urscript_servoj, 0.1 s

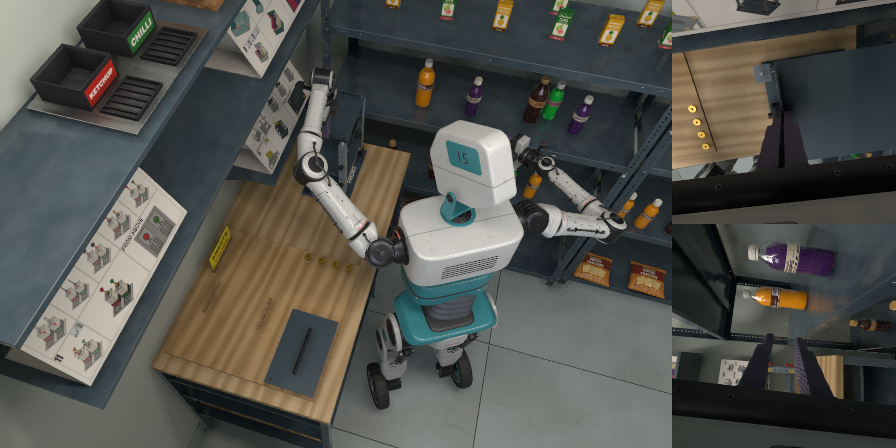R joints -31 68 21 117 -39 13 17, 524 -327 216, 86 50 -8, -8 -2 -100, 32. L joints 127 32 -114 59 -61 100 83, 559 278 338, 5 -3 -100, 85 -52 6, 3. Torso joints 391. Base. Camera -707 544 1727, 54 -13 -83, -24 -97 -1
servoj([-0.5335, 1.1867, 0.3677, 2.0475, -0.6732, 0.2282, 0.3041]) # right
rq_move(192) # right
servoj([2.2220, 0.5503, -1.9879, 1.0235, -1.0718, 1.7510, 1.4468]) # left
rq_move(250) # left
set_torso([0.391])
set_base([0.000, 0.000, 0.0000])

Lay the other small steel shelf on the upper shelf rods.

servoj([-0.5326, 1.1855, 0.3670, 2.0464, -0.6732, 0.2296, 0.3033]) # right
servoj([2.2206, 0.5509, -1.9901, 1.0235, -1.0713, 1.7578, 1.4453]) # left
rq_move(255) # left
set_base([0.000, 0.000, 0.0002])
